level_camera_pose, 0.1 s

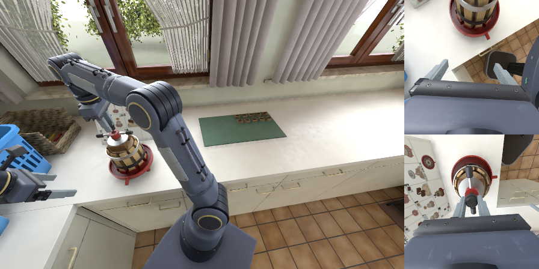R -372 370 401, 0 100 0, 15 0 -99, 26. L -477 447 192, 19 91 38, 90 0 -45, 110. Base. Head -59 46. Camera 664, 0 72 69, 100 0 0
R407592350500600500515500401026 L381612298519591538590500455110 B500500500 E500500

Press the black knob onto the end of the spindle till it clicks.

R407595350500600500515500401000
